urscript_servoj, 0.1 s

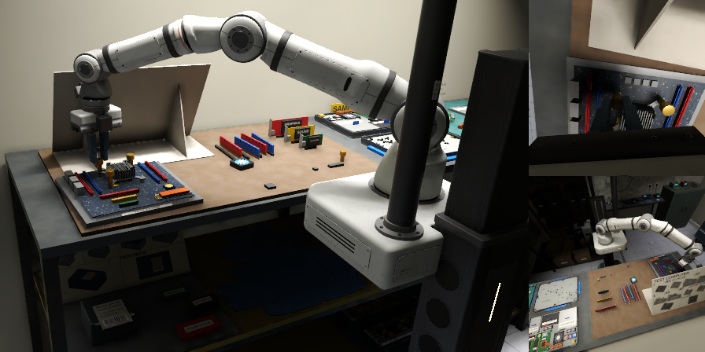R joints -48 65 46 0 68 31, 559 546 935, 1 1 -100, 28 -96 -1, 18. Torso joints 554. Base. Camera -696 832 1430, 78 -48 -39, -50 -86 6
servoj([-0.8300, 1.1355, 0.8088, 0.0018, 1.1869, 0.5430])
rq_move(213)
set_torso([0.554])
set_base([0.000, 0.000, 0.0000])

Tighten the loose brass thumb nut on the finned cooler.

servoj([-0.8281, 1.1331, 0.8145, 0.0102, 1.1839, 0.9918])
rq_move(254)
set_base([0.000, 0.000, 0.0001])
